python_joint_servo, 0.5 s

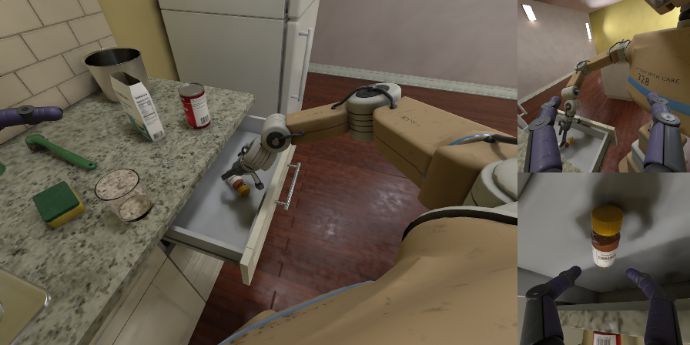R joints 75 37 -101 88 -39 -36 36, 548 -259 967, 60 2 -80, -3 100 1, 68, tips 0 -42 146, 0 42 147. L joints 79 38 -49 92 -64 57 143, 337 74 1370, -41 -90 -15, -89 43 -13, 126, tips 0 75 146, 0 -74 147. Torso joints 648. Camera 83 -44 1517, 56 -37 -74, -55 -83 0
right.servo_j([1.311, 0.647, -1.763, 1.540, -0.688, -0.636, 0.624])
right.gripper.move(0.068)
right.move_thumb(0.000, -0.042, 0.146)
right.move_index(0.000, 0.042, 0.147)
left.servo_j([1.380, 0.662, -0.851, 1.605, -1.113, 1.000, 2.501])
left.gripper.move(0.126)
left.move_thumb(0.000, 0.075, 0.146)
left.move_index(0.000, -0.074, 0.147)
torso.move(0.648)

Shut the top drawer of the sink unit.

right.servo_j([1.398, 1.058, -1.687, 1.962, -0.688, -0.607, 0.615])
left.servo_j([1.381, 0.662, -0.849, 1.605, -1.113, 1.000, 2.504])
